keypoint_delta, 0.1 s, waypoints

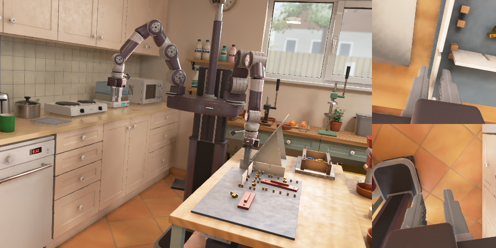R -377 225 1820, 0 100 0, -93 1 37, 27. L 349 432 1546, 0 100 0, -37 0 -93, 18. Base. Camera 486, 2 18 98, 100 -10 0

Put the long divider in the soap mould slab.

R500500501500500499500500499 L502504499497500501497500501 B499500500
